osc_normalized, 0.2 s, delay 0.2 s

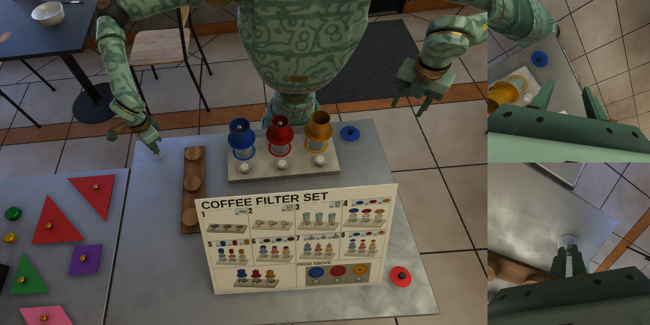R 379 -477 42, 0 -1 -100, -68 -73 1, 12. L 360 265 203, -1 0 -100, 54 84 -1, 54. Base. Camera 912 -77 838, -51 -11 -85, -6 99 -9

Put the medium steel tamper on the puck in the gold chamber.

[0.000, 0.042, 0.112, 0.000, 0.000, 0.000, 0.87, 0.000, 0.000, 0.000, 0.000, 0.000, 0.000, 0.01, 0.000, 0.000, 0.000]
